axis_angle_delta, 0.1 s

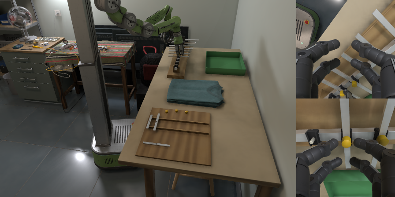R 568 151 119, 18 -5 -98, 26 96 0, 24, tips 18 -19 146, 18 21 146, -18 14 146, -18 -14 146. L 484 333 163, 0 0 -100, 92 40 0, 18, tips 18 17 147, 18 -17 146, -18 -17 146, -18 17 147. Base. Camera 248 -1570 827, 2 84 -54, 100 -5 -4

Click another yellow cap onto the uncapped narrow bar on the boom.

right position: 0.0 0.0 0.0; gripper: 2.3; thumb: 0.0 0.0 0.0; index: 0.0 0.0 0.1; middle: 0.0 0.5 0.1; ring: 0.0 -0.5 0.1
left position: 0.0 0.0 0.0; gripper: 1.7; thumb: 0.0 -0.1 0.0; index: 0.0 0.0 0.0; middle: 0.0 0.0 0.0; ring: 0.0 0.0 0.0
base: 0.0 0.0 0.0
